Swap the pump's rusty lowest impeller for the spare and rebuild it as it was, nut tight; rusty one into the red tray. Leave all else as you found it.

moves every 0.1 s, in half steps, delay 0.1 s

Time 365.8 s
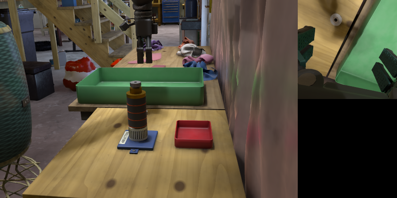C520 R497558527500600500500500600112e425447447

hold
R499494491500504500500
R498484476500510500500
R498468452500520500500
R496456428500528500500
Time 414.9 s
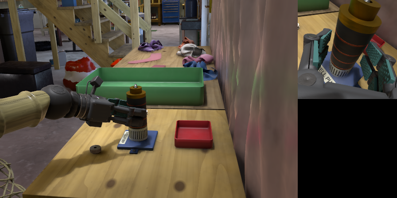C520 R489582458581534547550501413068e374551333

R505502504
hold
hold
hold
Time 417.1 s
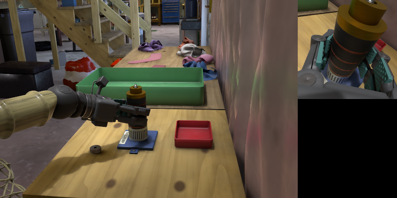C520 R491583460581534547550500413054e377551334

hold
R499486502
R499472502
R499460502
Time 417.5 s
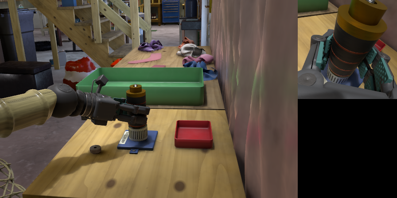C520 R491582460581534547550500413054e377550334

R499450502
R500436500
R500428500
R499424502e496474501
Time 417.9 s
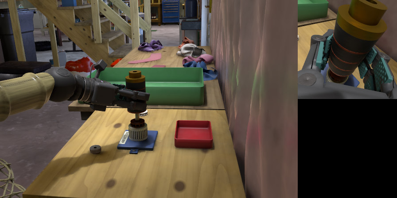C520 R491569460581534547550500413054e376545334

R499424502
R500424500
R498426493
R498442470
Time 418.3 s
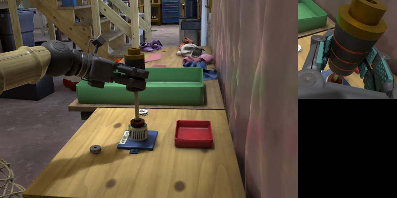C520 R491553459581535547550500413054e375539334

R500462442501502498500
R502484420503504499500
R501500409500504500500e436534472
R500516408500504500500e435542474
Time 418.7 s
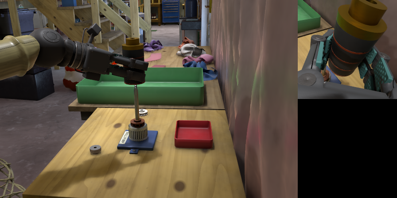C520 R491547445582534546548500413054e366538331

R500532413500504500500
R500554430500504500500
R500572447500506500500
R500584466
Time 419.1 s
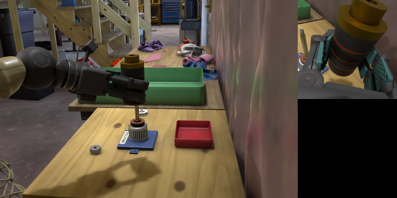C520 R491557428583534543546500411054e353547326

R499590480500504500500
R498594489
R498590493498504499500
R498582495
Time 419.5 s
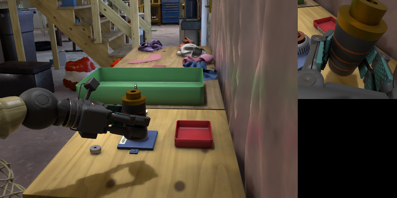C520 R491577423585534541543500410054e349553325

R497572497
R498558499
R499544502
R499528502
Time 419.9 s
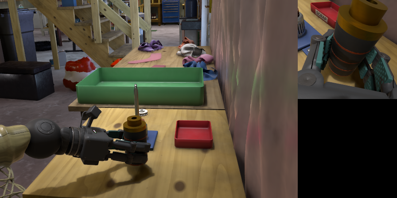C520 R491592422585534540542500409054e349555325

R497516501
R497512501
R499510502
R499504502
